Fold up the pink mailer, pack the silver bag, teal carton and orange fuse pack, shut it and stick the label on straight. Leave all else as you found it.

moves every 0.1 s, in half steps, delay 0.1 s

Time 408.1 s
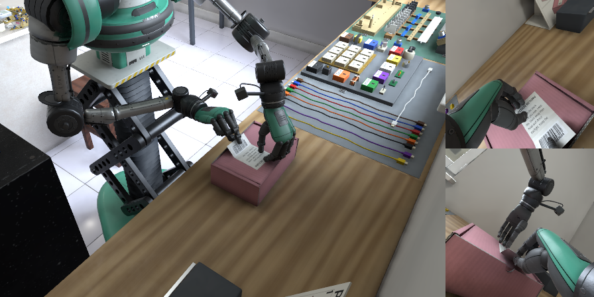C542 R515668446554561443547421460000t515540624i517551626m506544572r490540564l479539558e396654456 L534668435475596512442475578013t515468624i521439625m504440626r488439622l472437609e527626533

R502496502m500500497r500500497 L509490520502504502500
R502492502m500500497r500500497l500500498 L521486535500508502500m500493502
Rm500500497r500500497l500500498 L526488543500512502500m500497500
Rm500500497l500500498 L524494545500516500500m501505497
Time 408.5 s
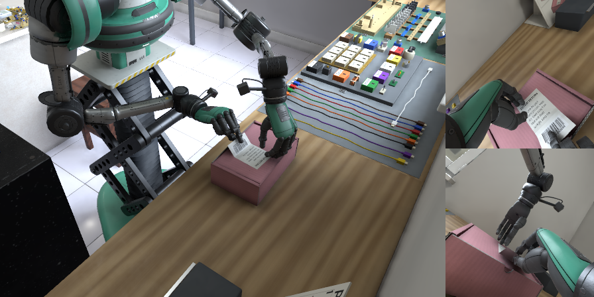C542 R516667446554562443547421460000t517541624i521551626m506544568r490540561l479539555e396654456 L536666439475596513444474579017t515468624i521439625m503431629r488439622l472437609e529626536

L524498545500520500500m500508496
Ri498485493m500500497r500501498l500501498 L524502545500520500500m500507497
L523508541500518500500
L519516535500514500500
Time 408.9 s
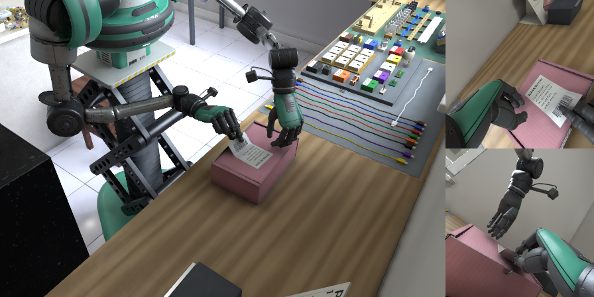C542 R516667446554561443547421460000t517541624i521551626m506544565r490540558l479540553e396654456 L541665449477596516455475586014t515468624i521439625m504438626r488439622l472437609e531625545

Rt501515495m500501499r499501499l500501499 L511518520500508500500
L504516506
L500512500
R500498500i499484493r500502499l500501500 L500512500
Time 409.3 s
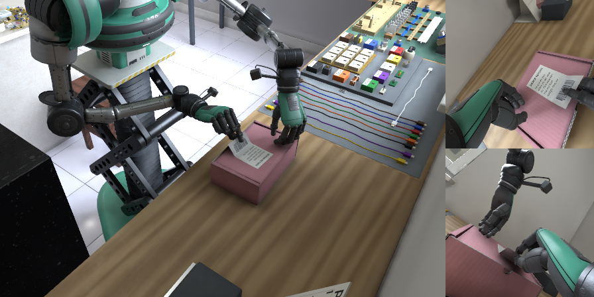C542 R516666446554561443547421460000t517542624i521551626m506544563r490541557l478541551e396654456 L544668454478596517461475589013t515468624i521439625m504440625r488439622l472437609e531625550

R502490498 Lr500499500
R504482496 Lr500498500
R504480492t504514494i503485494 Lm500497501
R504480492 Lm500496502r500497501
